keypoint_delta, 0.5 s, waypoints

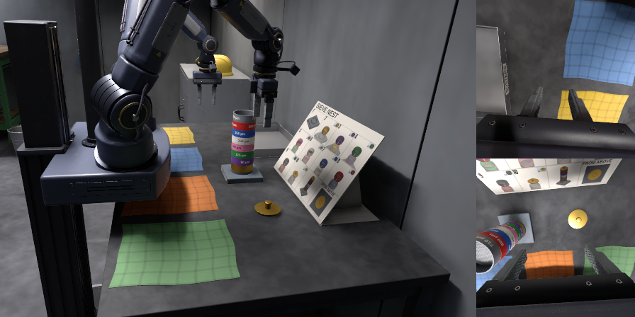R 84 287 1058, 0 100 1, 23 1 -97, 101. L -111 340 1469, 0 100 -1, -97 0 -23, 44. Base. Camera 552, 2 37 93, 100 -5 0

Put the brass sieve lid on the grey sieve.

R525589437510501454488500541 L500500500 B500500500
